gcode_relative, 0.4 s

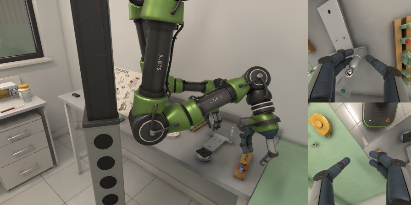R 351 -290 222, 0 0 -100, -8 100 0, 45, tips 0 -31 145, 12 30 147, -12 30 147. L 463 149 52, 5 -26 -96, -16 95 -26, 27, tips 0 22 145, 12 -22 147, -12 -22 147. Base. Camera -89 -716 639, 22 88 -41, 97 -24 0

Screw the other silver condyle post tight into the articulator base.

T1 G91 G1 X0.0 Y0.0 Z0.0 A0.0 B0.0 C0.0 S44.3
T2 G91 G1 X-2.3 Y-2.8 Z0.4 A-0.1 B-0.4 C47.8 S27.5
